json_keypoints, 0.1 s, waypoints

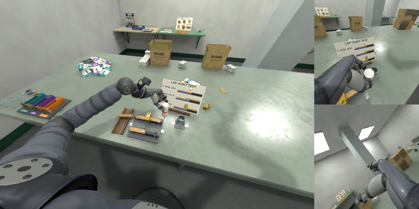R 540 -278 716, 94 33 -2, 31 -88 37, 96, tips 15 -12 123, 21 106 124, 4 106 125, -13 107 122, -28 104 102. L 504 100 215, -14 -62 -77, -98 21 1, 17, tips 14 -24 124, 15 -68 125, 7 -45 63, -10 -43 56, -22 -42 51. Base. Head 17 45. Camera 128 24 610, 67 21 -71, 30 -95 0
{"right": {"points": [426.5, -317.1, 719.3, 521.7, -227.0, 695.0, 558.0, -328.6, 737.6], "thumb": [14.9, -12.0, 123.1], "index": [21.1, 105.6, 124.2], "middle": [3.9, 106.3, 125.3], "ring": [-12.6, 106.7, 121.6], "little": [-28.1, 104.4, 102.2]}, "left": {"points": [520.5, 175.2, 307.2, 485.7, 104.1, 215.1, 521.9, 96.4, 214.8], "thumb": [14.1, -24.1, 124.0], "index": [14.7, -67.6, 125.2], "middle": [6.7, -44.8, 62.6], "ring": [-10.2, -42.8, 55.8], "little": [-21.9, -41.7, 51.2]}, "base": [0.0, 0.0, 0.000], "head": [0.303, 0.788]}

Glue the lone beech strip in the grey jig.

{"right": {"points": [426.3, -317.5, 718.6, 521.5, -227.3, 694.4, 557.8, -328.9, 737.1]}, "left": {"points": [563.0, 117.6, 306.0, 536.5, 44.6, 213.9, 557.8, 40.2, 213.9], "thumb": [15.1, -36.2, 121.1], "index": [17.2, -55.8, 121.7], "ring": [-10.3, -43.0, 55.4], "little": [-21.2, -40.7, 52.4]}, "base": [0.5, 0.0, 0.000], "head": [0.286, 0.777]}
